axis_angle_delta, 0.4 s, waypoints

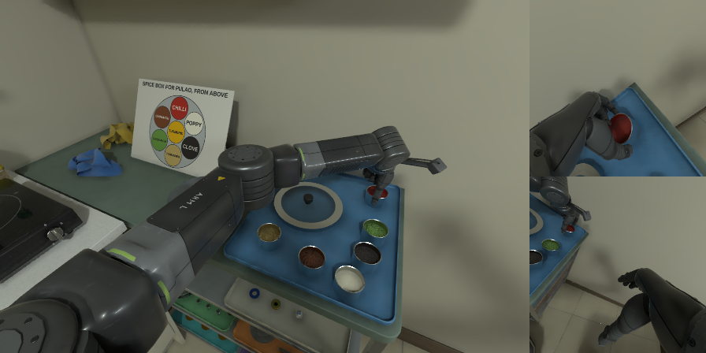R 405 -208 233, 0 0 -100, 100 0 0, 96, tips 15 -12 123, 21 106 124, 4 106 125, -13 107 122, -28 104 102. L 694 83 43, 0 1 -100, -100 -8 0, 43, tips 15 -6 125, 15 -84 125, 6 -44 74, -10 -41 66, -22 -39 59. Base. Camera 86 48 498, 65 46 -60, 56 -83 -2

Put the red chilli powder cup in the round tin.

right position: 0.0 0.0 0.0; rotation: -1.00 -0.06 0.03 0.1; thumb: 0.0 0.0 0.0
left position: -0.1 0.0 -0.2; rotation: -0.12 -0.92 -0.36 0.1; gripper: 3.5; thumb: 0.0 -0.5 0.0; index: 0.0 0.8 0.0; middle: 0.0 0.0 0.0; ring: 0.0 0.0 0.0; little: 0.0 0.0 0.0
